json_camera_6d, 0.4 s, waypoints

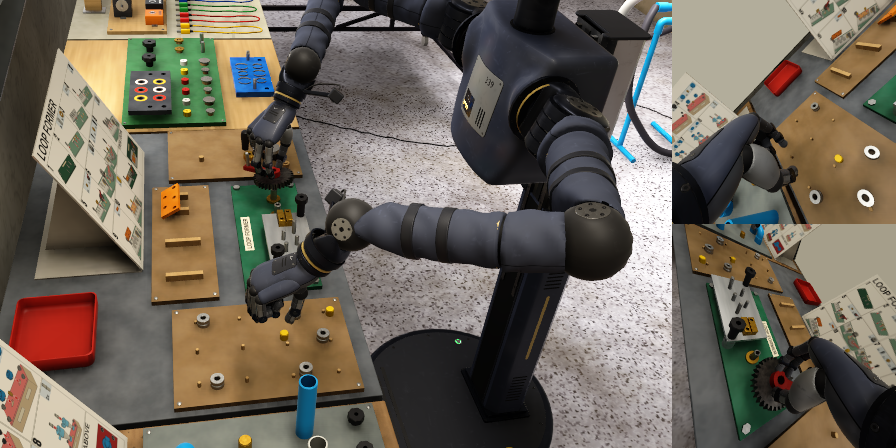R -132 -116 1478, -8 80 60, -58 45 -68, 21, tips 14 28 124, 25 63 125, 6 64 125, -10 43 56, -22 42 51. L -96 142 1093, -7 80 60, 100 4 6, 19, tips 15 -23 124, 15 -71 126, 6 -44 74, -10 -41 66, -22 -39 60. Base. Camera 890, 8 -79 -60
{"right": {"position": [-0.132, -0.116, 1.478], "rotation": [0.809, 0.404, -0.427, -0.583, 0.450, -0.677], "gripper": 0.021, "thumb": [0.014, 0.028, 0.124], "index": [0.025, 0.063, 0.125], "middle": [0.006, 0.064, 0.125], "ring": [-0.010, 0.043, 0.056], "little": [-0.022, 0.042, 0.051]}, "left": {"position": [-0.096, 0.142, 1.093], "rotation": [-0.022, -0.604, 0.797, 0.997, 0.044, 0.061], "gripper": 0.019, "thumb": [0.015, -0.023, 0.124], "index": [0.015, -0.071, 0.126], "middle": [0.006, -0.044, 0.074], "ring": [-0.010, -0.041, 0.066], "little": [-0.022, -0.039, 0.060]}, "base": [0.000, 0.000, 0.000]}

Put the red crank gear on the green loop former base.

{"right": {"position": [-0.129, -0.113, 1.476], "rotation": [0.828, 0.388, -0.405, -0.556, 0.465, -0.690], "gripper": 0.006, "thumb": [0.019, 0.058, 0.113], "index": [0.021, 0.047, 0.119], "middle": [0.005, 0.048, 0.118], "ring": [-0.011, 0.042, 0.056], "little": [-0.022, 0.042, 0.051]}, "left": {"position": [-0.096, 0.142, 1.093], "rotation": [-0.016, -0.605, 0.796, 0.997, 0.049, 0.057], "gripper": 0.019, "thumb": [0.015, -0.023, 0.124], "index": [0.015, -0.071, 0.125], "middle": [0.006, -0.044, 0.074], "ring": [-0.010, -0.040, 0.066], "little": [-0.021, -0.039, 0.060]}, "base": [0.000, 0.000, 0.001]}
